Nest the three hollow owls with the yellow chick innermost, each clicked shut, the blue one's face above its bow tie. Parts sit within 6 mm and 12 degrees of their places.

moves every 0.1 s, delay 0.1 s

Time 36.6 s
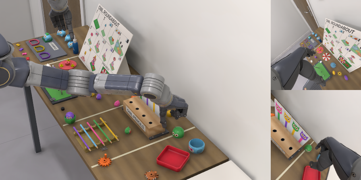C535 R532745560500600500572500570032t515515624i515579625m507543574r490540566l479539559e450713572 L433701644517598492530487406096t515512623i521394624m504394625r487393622l472396602e370655665

R516509526
R511515520
R506519512
R501518505
R499513501e498503501
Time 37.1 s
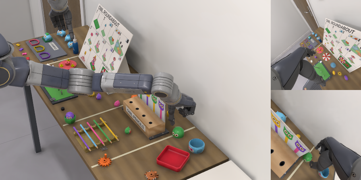C535 R538753569500600500572500569032t515515624i515579625m507543574r490540566l479539559e450714572 L433701644517598492530487406096t515512623i521394624m504394625r487393622l472396602e370655665

R499506500
hold
R498500500
hold
hold
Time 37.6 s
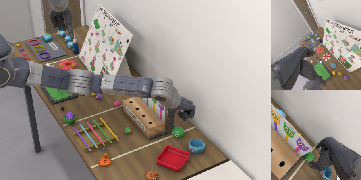C535 R538755569500600500572500569032t515515624i515579625m507543574r490540566l479539559e449714572 L433701644517598492530487406096t515512623i521394624m504394625r487393622l472396602e370655665

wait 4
R498498500
hold
hold
R499500500
R499506500
R499512500
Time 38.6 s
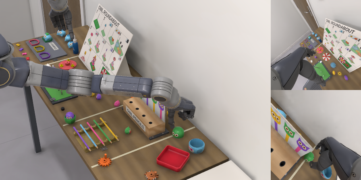C535 R537756569500600500572500569032t515515624i515579625m507543574r490540566l479539559e449714572 L433701644517598492530487406096t515512623i521394624m504394625r487393622l472396602e370655665

R499516500
R499517500t500506500i500496500
R499515500i500495500
R499511500t500506500i500495500
R499505500t500504500i500495500
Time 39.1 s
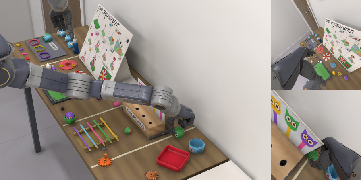C535 R538765569500600500572500569024t515520624i515575625m507543574r490540566l479539559e448717571 L433701644517598492530487406096t515512623i521394624m504394625r487393622l472396602e370655665

Rt500504500i500495500
Ri501495499
Rt501513497i502487497m500500497r500501498l500501498
Rt502521495i503480495r500500497l501500497
Rt502522494i502479495m500500497l501500497
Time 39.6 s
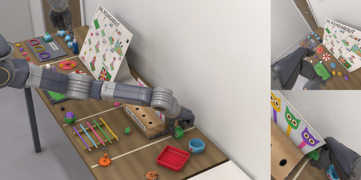C535 R538765569500600500572500569020t515522624i516572625m507543572r490540564l479539557e448717571 L433701644517598492530487406096t515512623i521394624m504394625r487393622l472396602e370655665

Rt502523494i502478494m500500497r500500497l501501497
Rm500500497r500500497l501501497
R499498500m500500497
R499489500i504478494m500500497r500501497l500500498
R498479499
